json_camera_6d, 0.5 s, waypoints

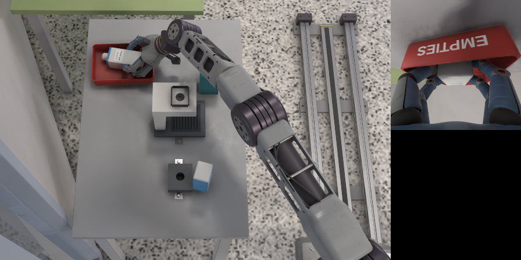R -196 -218 1704, -65 19 73, -16 91 -38, 44, tips 19 -31 146, 18 30 146, -18 30 146, -18 -31 146. Base. Camera 2292, 1 -37 -93
{"arm": {"position": [-0.196, -0.218, 1.704], "rotation": [0.739, 0.365, 0.566, -0.163, 0.913, -0.375], "gripper": 0.044, "thumb": [0.019, -0.031, 0.146], "index": [0.018, 0.030, 0.146], "middle": [-0.018, 0.030, 0.146], "ring": [-0.018, -0.031, 0.146]}, "base": [0.000, 0.000, 0.000]}

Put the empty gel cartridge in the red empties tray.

{"arm": {"position": [-0.195, -0.218, 1.705], "rotation": [0.741, 0.365, 0.563, -0.163, 0.912, -0.377], "gripper": 0.056, "thumb": [0.019, -0.038, 0.145], "index": [0.018, 0.036, 0.146], "middle": [-0.018, 0.036, 0.146], "ring": [-0.018, -0.036, 0.146]}, "base": [0.000, 0.000, 0.000]}
